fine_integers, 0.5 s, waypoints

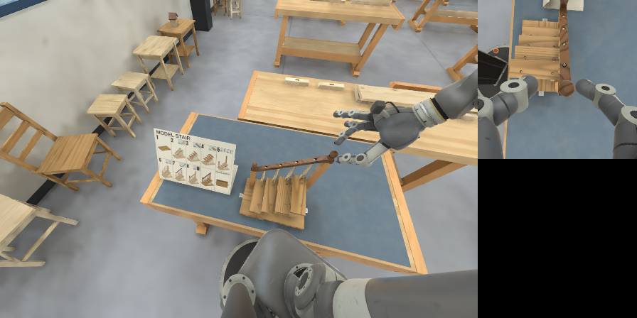R 430 134 455, -21 46 -87, 91 42 1, 44, tips 0 -35 175, 30 124 157, 0 33 178, -30 123 159. Base. Camera -5 200 867, 42 33 -84, 62 -78 0
43043,13350,45481,-14348,-22582,-3954,4423,0,-3492,17547,3034,12447,15680,0,3262,17779,-3034,12286,15870,0,0,0

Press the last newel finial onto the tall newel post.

33482,10385,48433,-14327,-22551,-3918,4483,0,-3563,17540,3034,12381,15730,0,3270,17772,-3034,12529,15633,6,0,0
